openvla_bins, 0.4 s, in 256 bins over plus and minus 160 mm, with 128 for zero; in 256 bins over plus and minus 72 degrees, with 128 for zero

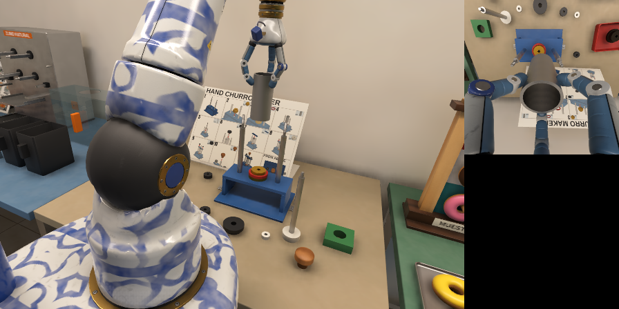R 84 -195 730, -6 90 43, -59 -38 72, 48, tips 0 -31 145, 27 17 145, -28 17 146. Base. Camera 511, 5 -90 -44

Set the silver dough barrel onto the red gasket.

131 203 163 128 128 128 59 128 128 128 128 128 128 128 128 128 128 128 128
